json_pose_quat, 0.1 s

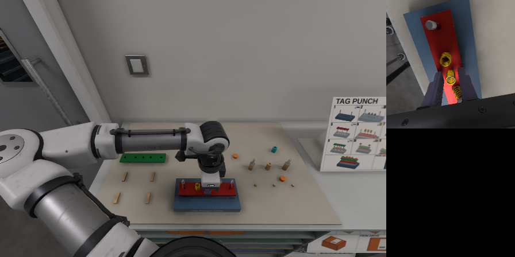R 517 -47 960, -1 0 -100, 100 -1 -1, 26. Base. Head 0 42. Camera 254 0 1455, 74 0 -67, 0 -100 0
{"arm": {"position": [0.517, -0.047, 0.960], "rotation": [0.003, -0.710, -0.704, 0.004], "gripper": 0.026}, "base": [0.000, 0.000, 0.000], "head": [-0.001, 0.734]}

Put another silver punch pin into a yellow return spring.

{"arm": {"position": [0.517, -0.047, 0.965]}, "head": [-0.002, 0.736]}
